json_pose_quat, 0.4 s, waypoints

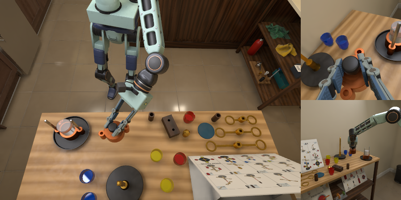R 718 232 183, 64 -42 -65, -55 -83 0, 32. Camera 900 365 774, -48 -3 -88, -18 98 7
{"arm": {"position": [0.718, 0.232, 0.183], "rotation": [0.121, 0.869, -0.261, 0.402], "gripper": 0.032}}

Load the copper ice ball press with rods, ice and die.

{"arm": {"position": [0.741, 0.106, 0.249], "rotation": [0.176, 0.827, -0.372, 0.383], "gripper": 0.000}}
